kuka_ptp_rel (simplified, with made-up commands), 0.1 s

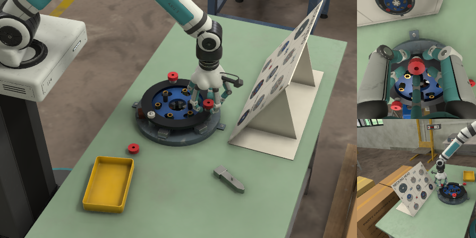R joints -14 39 100 0 42 169, 594 137 889, 0 0 -100, -91 -42 0, 49, tips 0 -33 146, 31 -10 146, 19 27 146, -19 26 146, -31 -10 147. Torso joints 698. Base. Camera 963 -1196 2108, -24 69 -68, 95 31 -2

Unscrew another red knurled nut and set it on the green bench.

PTP_REL {A1 0.00, A2 0.02, A3 -0.03, A4 -0.02, A5 0.05, A6 -0.36}
GRIP(48.7)
SET_index({index_x -1.1, index_y 0.0, index_z 0.0})
SET_middle({middle_x -0.9, middle_y -0.8, middle_z 0.3})
SET_little({little_x 0.9, little_y 0.4, little_z 0.0})
